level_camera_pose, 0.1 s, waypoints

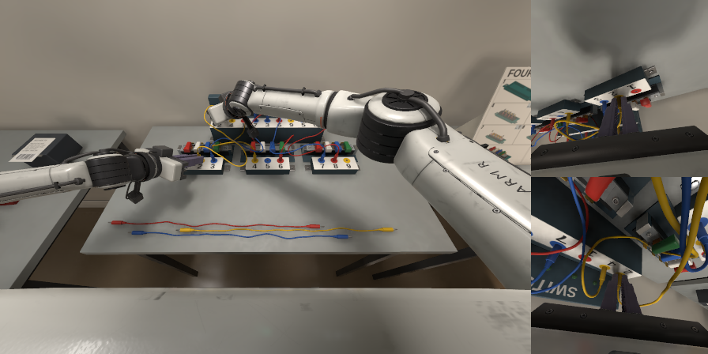R -163 393 551, -44 64 62, -81 2 -59, 9. L -228 442 395, 31 64 70, -91 -1 41, 9. Base. Head 0 54. Camera 494, 0 81 59, 100 0 0
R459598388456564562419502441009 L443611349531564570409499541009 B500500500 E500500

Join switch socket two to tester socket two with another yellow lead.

R460604387458569559419502441000 L442615348530567568408500540000 E499499
